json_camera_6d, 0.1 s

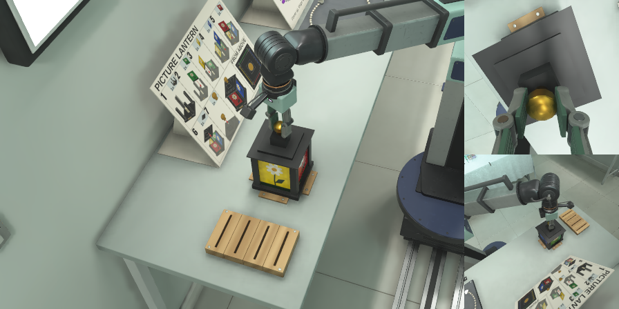R 115 -67 1342, 11 64 76, -69 -50 52, 28. Camera 1186, -11 -64 -76
{"arm": {"position": [0.115, -0.067, 1.342], "rotation": [-0.711, 0.584, -0.392, -0.694, -0.497, 0.520], "gripper": 0.028}}

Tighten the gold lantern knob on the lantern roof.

{"arm": {"position": [0.114, -0.067, 1.342], "rotation": [-0.975, 0.218, -0.046, -0.195, -0.736, 0.648], "gripper": 0.020}}
